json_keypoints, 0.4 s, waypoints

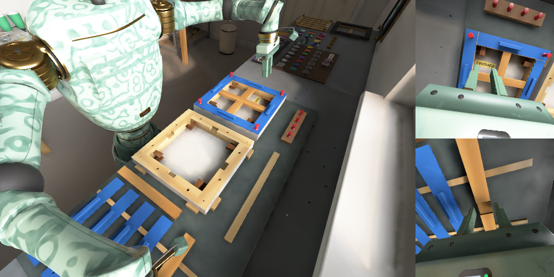R 617 -400 44, -1 -1 -100, 100 -1 -1, 41. L 523 368 163, 22 0 -98, -1 -100 0, 26. Base. Camera 720 -350 562, -36 54 -76, 82 57 1
{"right": {"points": [618.2, -398.5, 163.7, 585.9, -399.5, 44.1, 647.3, -400.0, 43.3]}, "left": {"points": [497.2, 367.7, 280.3, 523.0, 344.8, 163.1, 523.3, 390.8, 163.2]}, "base": [0.0, 0.0, 0.000]}

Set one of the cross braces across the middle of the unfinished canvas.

{"right": {"points": [618.4, -397.3, 151.1, 586.2, -397.6, 31.5, 647.7, -398.3, 30.8]}, "left": {"points": [497.3, 367.6, 280.2, 523.2, 344.5, 163.1, 523.6, 390.5, 163.1]}, "base": [0.0, 0.2, 0.000]}
